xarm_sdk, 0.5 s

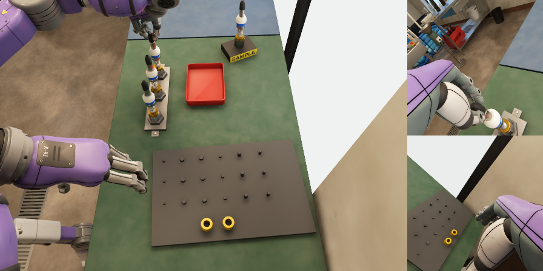R 418 -46 381, 0 0 -100, 100 0 0, 96, tips 15 -12 123, 21 106 124, 4 106 125, -13 107 122. L 508 498 191, 0 0 -100, 72 -69 0, 10, tips 15 -33 124, 24 -58 126, 6 -59 125, -10 -40 62. Base. Camera 558 -250 806, 6 51 -86, 98 -18 -4
right.set_servo_cartesian([417.7, -46.3, 381.2, 179.9, -0.1, 90.0])
right.set_gripper_position(850)
right.move_thumb(14.9, -12.0, 123.1)
right.move_index(21.1, 105.6, 124.2)
right.move_middle(4.0, 106.3, 125.3)
right.move_ring(-12.5, 106.7, 121.6)
left.set_servo_cartesian([508.5, 497.9, 190.9, 179.9, -0.3, 46.1])
left.set_gripper_position(91)
left.move_thumb(15.2, -33.5, 124.4)
left.move_index(24.1, -58.1, 125.6)
left.move_middle(6.2, -59.3, 124.9)
left.move_ring(-9.7, -40.4, 62.5)
base.move(0.0, 0.0, 0.0)

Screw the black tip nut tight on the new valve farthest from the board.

right.set_servo_cartesian([417.5, -46.2, 381.3, 179.9, -0.1, 90.0])
left.set_servo_cartesian([506.9, 497.3, 191.0, 179.9, -0.2, -10.0])
left.set_gripper_position(0)
left.move_thumb(16.3, -46.0, 120.4)
left.move_index(23.1, -51.1, 123.6)
left.move_middle(6.2, -54.8, 122.9)
left.move_ring(-9.7, -40.9, 58.2)
